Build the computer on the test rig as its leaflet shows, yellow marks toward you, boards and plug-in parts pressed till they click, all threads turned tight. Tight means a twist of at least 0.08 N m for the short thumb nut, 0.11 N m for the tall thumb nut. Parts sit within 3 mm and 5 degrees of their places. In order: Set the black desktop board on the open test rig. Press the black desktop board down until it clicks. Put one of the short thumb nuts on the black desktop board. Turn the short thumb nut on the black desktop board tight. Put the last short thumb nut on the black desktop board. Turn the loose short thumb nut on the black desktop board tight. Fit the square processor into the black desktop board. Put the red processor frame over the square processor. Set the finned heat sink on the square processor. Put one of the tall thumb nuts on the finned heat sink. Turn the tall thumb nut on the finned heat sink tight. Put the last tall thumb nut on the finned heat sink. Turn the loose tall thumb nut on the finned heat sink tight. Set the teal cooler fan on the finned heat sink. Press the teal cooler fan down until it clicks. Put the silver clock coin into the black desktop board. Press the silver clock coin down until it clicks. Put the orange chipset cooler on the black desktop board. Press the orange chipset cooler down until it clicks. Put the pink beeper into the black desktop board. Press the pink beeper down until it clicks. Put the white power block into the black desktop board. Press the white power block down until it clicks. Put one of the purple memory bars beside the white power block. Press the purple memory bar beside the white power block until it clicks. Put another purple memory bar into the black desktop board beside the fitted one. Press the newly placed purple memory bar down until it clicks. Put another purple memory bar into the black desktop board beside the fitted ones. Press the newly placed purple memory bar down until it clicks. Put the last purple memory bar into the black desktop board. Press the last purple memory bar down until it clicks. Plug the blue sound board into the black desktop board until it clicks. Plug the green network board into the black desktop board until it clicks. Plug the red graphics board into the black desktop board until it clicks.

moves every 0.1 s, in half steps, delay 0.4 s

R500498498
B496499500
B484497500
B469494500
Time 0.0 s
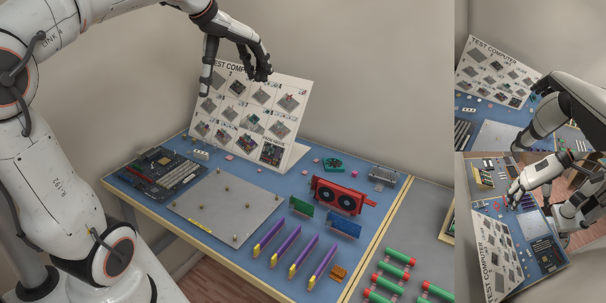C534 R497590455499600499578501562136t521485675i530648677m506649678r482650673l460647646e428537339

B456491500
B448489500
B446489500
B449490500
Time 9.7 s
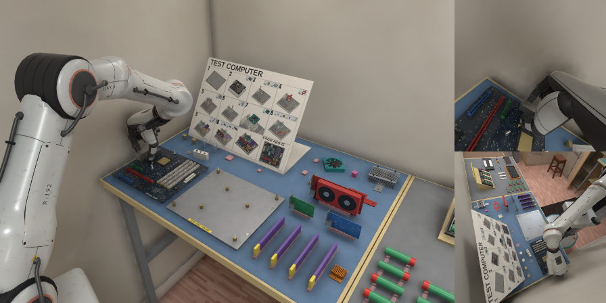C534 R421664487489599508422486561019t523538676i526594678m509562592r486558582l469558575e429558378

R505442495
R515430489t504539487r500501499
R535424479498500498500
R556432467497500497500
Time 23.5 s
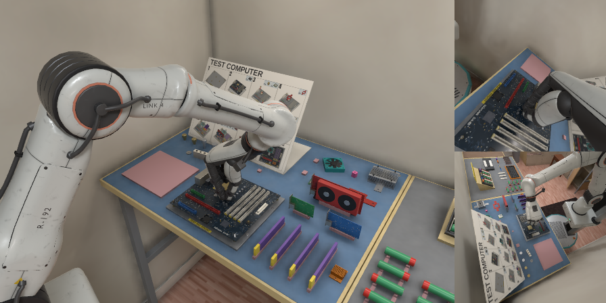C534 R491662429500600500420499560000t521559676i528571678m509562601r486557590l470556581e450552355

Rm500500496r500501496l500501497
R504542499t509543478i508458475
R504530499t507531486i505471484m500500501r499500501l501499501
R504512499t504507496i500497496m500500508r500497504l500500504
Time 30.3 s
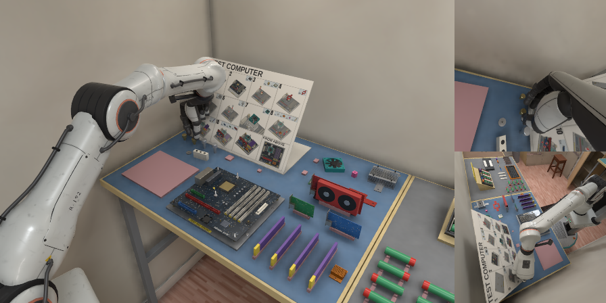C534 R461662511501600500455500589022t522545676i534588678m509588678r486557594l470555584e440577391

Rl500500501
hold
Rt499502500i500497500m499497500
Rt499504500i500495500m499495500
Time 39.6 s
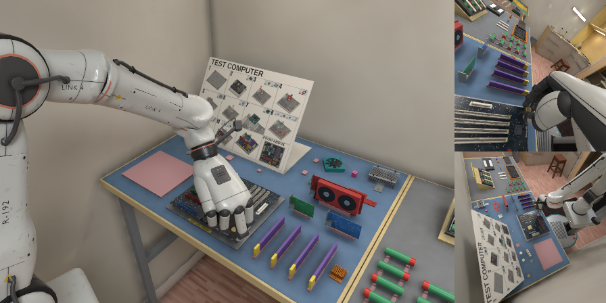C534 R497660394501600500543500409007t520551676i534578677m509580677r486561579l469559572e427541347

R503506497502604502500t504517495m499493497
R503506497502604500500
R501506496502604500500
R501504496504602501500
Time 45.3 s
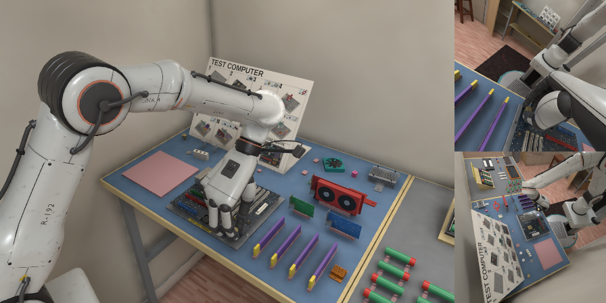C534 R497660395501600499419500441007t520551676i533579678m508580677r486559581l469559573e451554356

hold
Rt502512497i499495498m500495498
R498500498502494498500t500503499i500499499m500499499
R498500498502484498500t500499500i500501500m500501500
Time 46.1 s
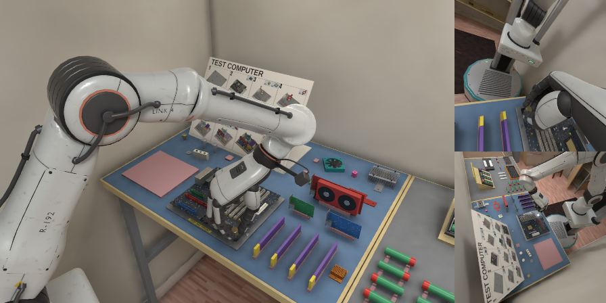C534 R497660394500600500403500477009t520551676i534580678m508581677r486561579l469560572e452553353

R498494502498394498500
R498496500498394498500t501500500i500501500m500501500r500498505l501498505
R498496500498394498500t501500500i500501500
R498498500498396500500r500496506l501497508
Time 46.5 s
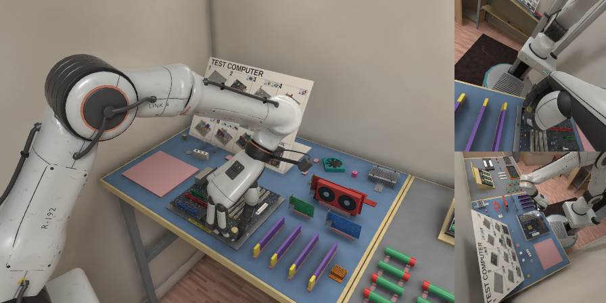C534 R497660394499600501426500432014t520548676i534583678m508584678r486561579l469560572e448552358

R498498500498396500500r500497505
R498496500498394498500
R498496500501396496500r500500502l501500502
R498496498500396498500r500501502
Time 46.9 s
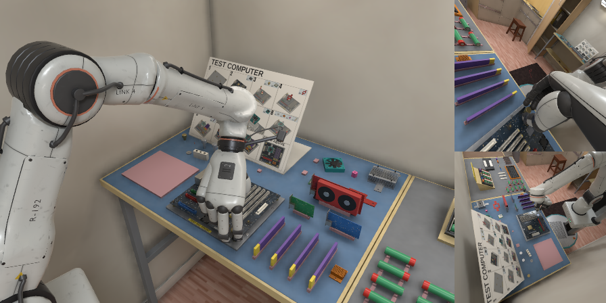C534 R497660394499600501497501400016t521548676i534585678m508585678r486559584l469557576e435546355

R497496497500396498500r500501502
R497498497500400498500r500501502
R497498497502404498500
R498498498502416498500
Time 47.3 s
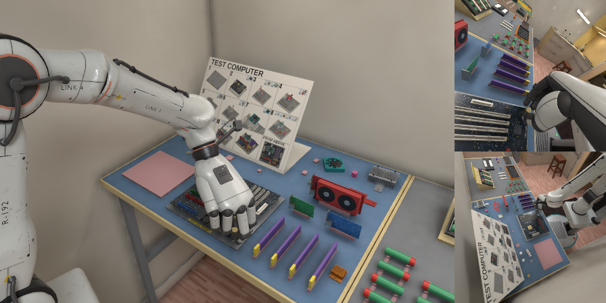C534 R497660394499600500570501429016t521548677i534585678m508585678r486557588l470556581e422538340

R498498498502430498500r500500501l500500501
R498500498502444498500i500501500r500500502
R500498498502468498500l500500502
R500496498502490498500r500500502
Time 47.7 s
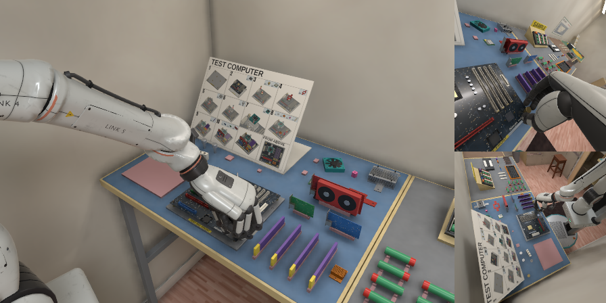C534 R497660394499600499600501495016t521547677i534585678m508585678r486558591l470556582e411536324

hold
R500498498
Rt500504500i500497500m501497500
R500500500500502500500t500505500i500496500m501496500
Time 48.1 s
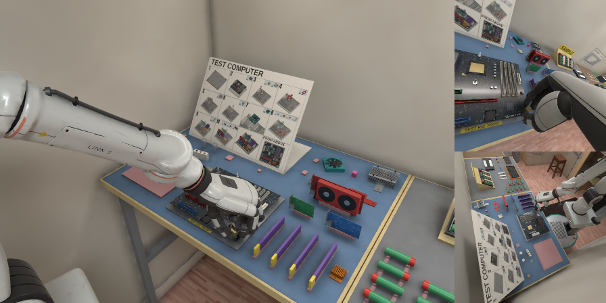C534 R497661394499600499596501529017t521547677i534586678m508585678r486558592l470556584e408536320

R500500500500506500500t500505500i500496500m500496500
R500500498500510500500t500499500i500496500m500495500
R500502498500524500500i500496500m500501500
R500502500500554500500t501504499i499500500m500499500
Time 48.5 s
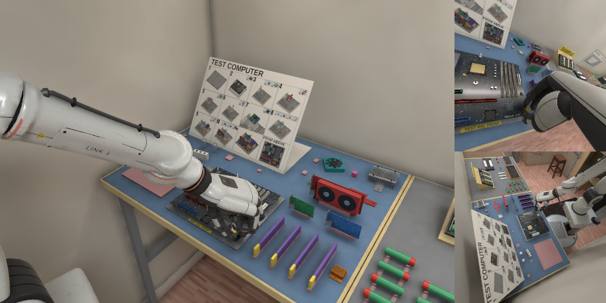C534 R497660394500600500596500528014t521549677i534584678m509584678r486557593l470556584e408536320

R500500502500580500500t501512497i499498499m499497498r499500498l501500498
R500500500500594500500t502518495i499494498m499492497r499500496l501500496
R502500500500598500500t502520494i499491497m499491496r500500496
R504500501498600502500r500500496l501501496
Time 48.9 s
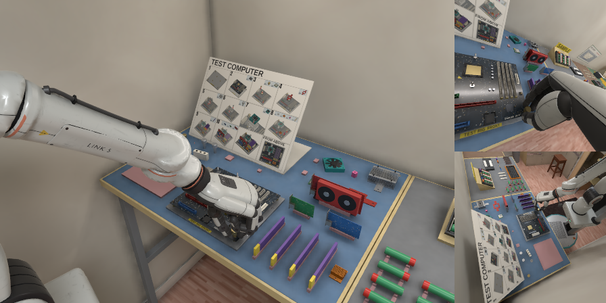C534 R497661394500600500599501513011t521548677i534580678m509582678r486557593l470556584e410536323

R504500501498604502500t502520494i498492497r500501496l501501497
R502500498500604502500r500501496l501501497
R502500498500604502500r500501496l500501497
R503502497499604504500
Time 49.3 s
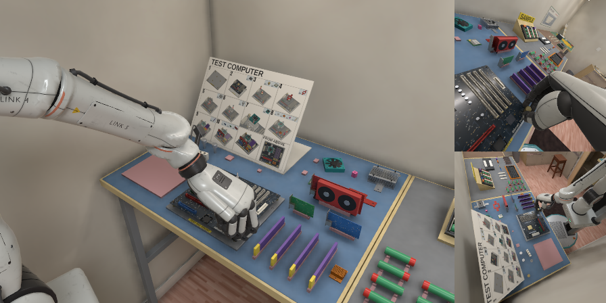C534 R497660394501600501584500446007t521551677i534580678m508579677r486557589l470556580e421538339

R503502497499604504500r500501496l500501497
R503502497502606502500
R503502495502604502500r499501497l500501497
R501502494502604502500
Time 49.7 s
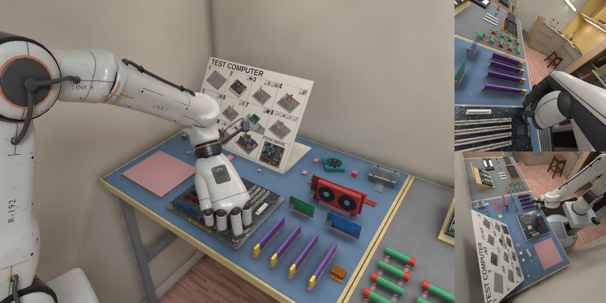C534 R497660395501600500520500402006t520552677i534580678m508579677r486558584l470558576e434545355

R501502494502602502500r499502498
R501502494502602500500
R501502494504600501500
R501502496504564501500
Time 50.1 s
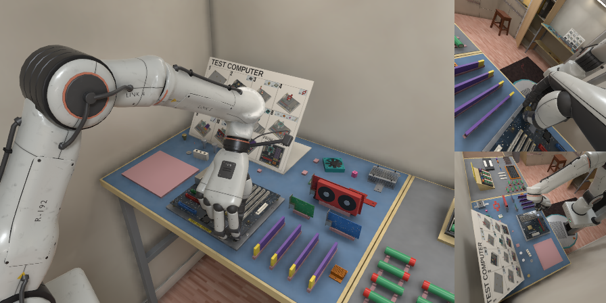C534 R497660395501600499444500417006t520552677i534580678m508580677r486559581l469559573e447553359

R501500496504524501500
hold
R499502496502500500500
Rt503515495i498493497m500494497
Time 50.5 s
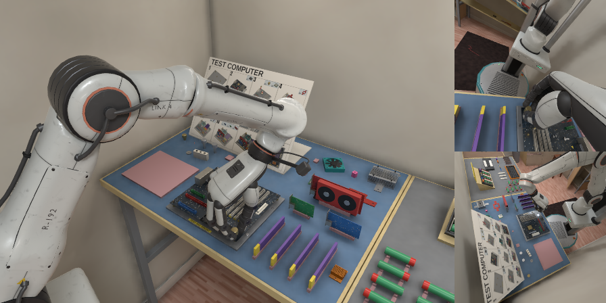C534 R498660395500600499403500476006t520552677i534580678m508580677r485560579l469559572e453553353

R498502498502498500500t501506498i499498499m500498499
R498500498502494500500t500499500i500501500m500501500
R498500498502486500500t500499500i500501500m500501500
R500500498500474500500t500499500i500502500m500502500
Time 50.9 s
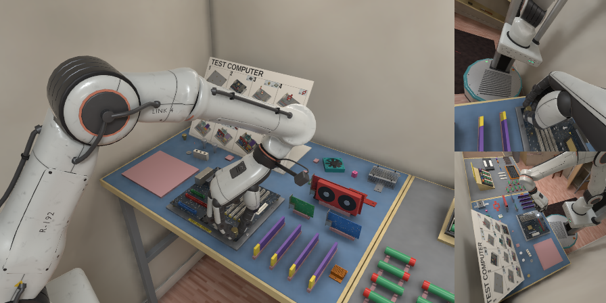C534 R498660395500600499402500480006t520552677i534580678m508580677r485560579l469559572e453553352

R500498498500444498500t500498500i500502500m500503500
R498496500500412498500t500497500i500504500m500504500
R498494502498398500500i500502500m500503500
R500494502498396500500m500501500r500499502l500499502
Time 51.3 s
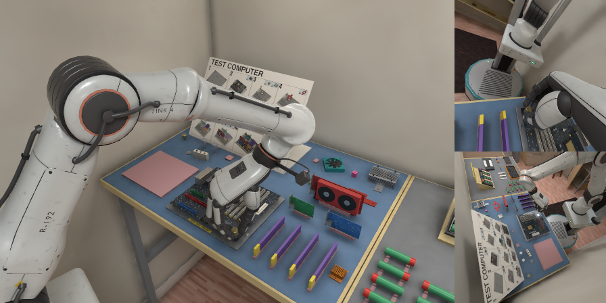C534 R497660394499600500404499473010t519550677i533581678m508581677r485560579l469559572e453553354

R498496500498394498500t501499500i500501500r501499505l500498505
R498496500498396498500m501500500r501499505l501496506
R498498500498394498500t502500499r501498509l501498507
R498498500498396498500t501501500r499498507l501500505
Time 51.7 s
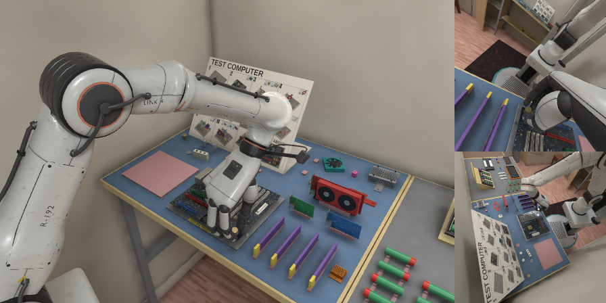C534 R497660395499600501440500420017t519547677i533585678m508586678r485560579l469559572e445552358

R498496500498394498500r499499507l500501504
R498496500498394498500r499500503l501500502
R496496499500396498500r500500502l501500502
R497496497502396498500r500500501l501499502
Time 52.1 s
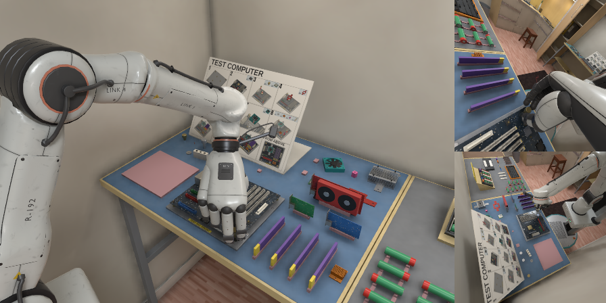C534 R497660394499600501515501401017t521547676i533586678m509585677r487558588l469556580e432544352

R497498497502400498500
R497500497502406498500
R498498498503412497500
R499498496503426497500
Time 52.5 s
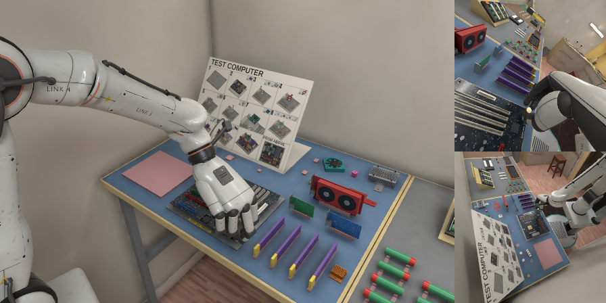C534 R497660394499600499582501442017t521547677i533586678m509585677r486557593l470556583e419537336

R498500498502442498500
R500498498502466498500
hold
hold
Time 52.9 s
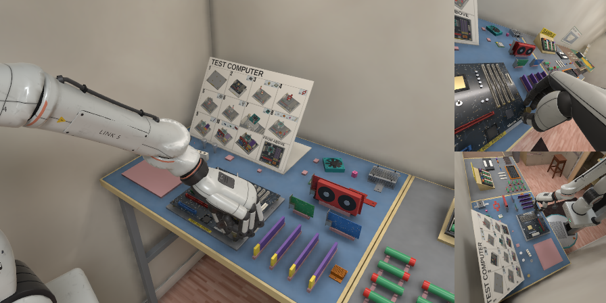C534 R497660394499600499600501508017t521547677i533586678m509586677r486557594l470555585e410536322

hold
Rt500504500i500498501m500497501
R500500500500504500500t500506500i500496501m500496501
R500500500500510500500t500501500i500495500m500495500
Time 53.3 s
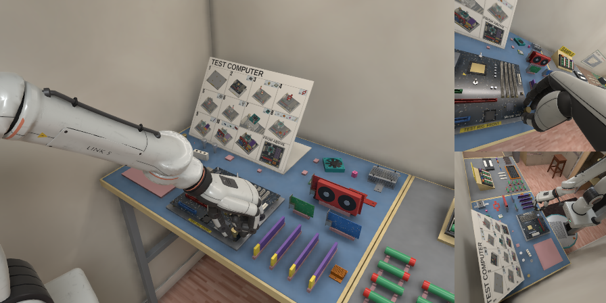C534 R497660394500600499596500529017t521547677i533586678m509586677r486557594l470555585e408536320

R500500500500520500500i500493499m500494499
R500500500500550502500i500493499m500494499
R500500500500578502500t501504499i500499500m500499500
R500500500500592500500t502512497i499497499m500497498r500500498l500500498
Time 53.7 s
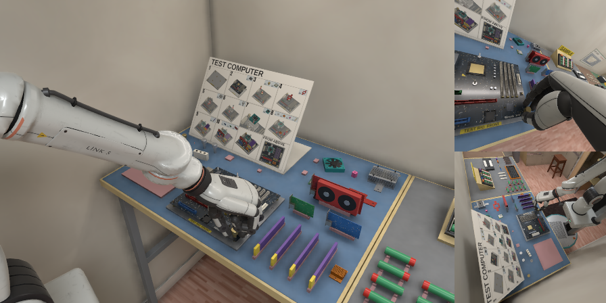C534 R497660394500600500596500526012t521549677i534583679m509582678r486557594l470555585e408536320

R500500500498596500500t502519494i498495497m499493496r500500496l501500496
R502500502498600500500t503521493i498492496m499491495r500500496l501501496
R502500500498604502500i498492497r500500496l501501496
R502500500500604502500r500500496l501501496
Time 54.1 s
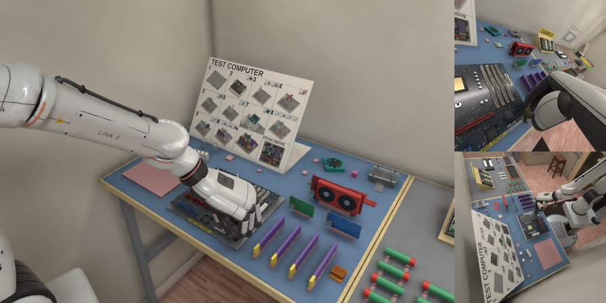C534 R497660394500600501597501475009t520549677i534579678m509580678r486557593l470555584e415536329

R502500498500606502500t503520494r500501496
R502500498500604502500r500501496l500501497
R502500498500604502500r500501496l500501497
R503500497502602502500
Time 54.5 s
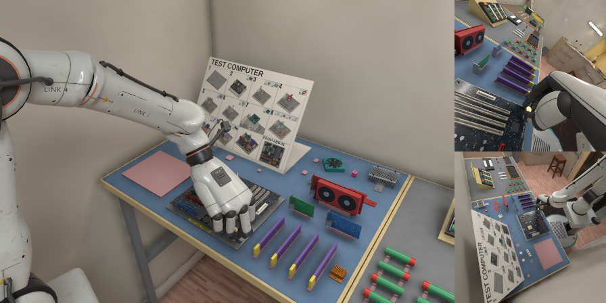C534 R497660394501600501551500414007t520551676i533579678m508579677r486557588l470556579e427541347

R503502497502604502500i498491497m500491496r500501497l500501497
R503502497502604502500
R503502497502604502500r499502498l500501498
R503502497504604501500
